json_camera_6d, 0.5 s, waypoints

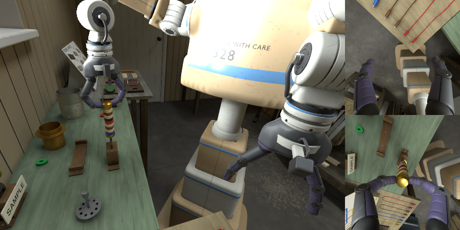R -196 -24 509, -7 87 48, 78 -25 58, 22, tips 0 -19 129, 0 19 130. L 180 141 322, -7 87 48, -89 -27 36, 126, tips 0 75 146, 0 -74 147. Base. Camera 454, 8 -87 -48
{"right": {"position": [-0.196, -0.024, 0.509], "rotation": [-0.624, -0.418, 0.660, 0.778, -0.252, 0.576], "gripper": 0.022, "thumb": [0.000, -0.019, 0.129], "index": [0.000, 0.019, 0.130]}, "left": {"position": [0.180, 0.141, 0.322], "rotation": [-0.441, 0.403, -0.802, -0.895, -0.270, 0.356], "gripper": 0.126, "thumb": [0.000, 0.075, 0.146], "index": [0.000, -0.074, 0.147]}, "base": [0.000, 0.000, 0.000]}

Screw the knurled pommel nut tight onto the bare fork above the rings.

{"right": {"position": [-0.196, -0.023, 0.509], "rotation": [0.370, -0.423, 0.827, 0.926, 0.236, -0.293], "gripper": 0.007, "thumb": [0.000, -0.012, 0.126], "index": [0.000, 0.007, 0.124]}, "left": {"position": [0.181, 0.142, 0.322], "rotation": [-0.441, 0.403, -0.802, -0.895, -0.271, 0.355], "gripper": 0.126, "thumb": [0.000, 0.075, 0.146], "index": [0.000, -0.074, 0.147]}, "base": [0.000, 0.001, -0.001]}
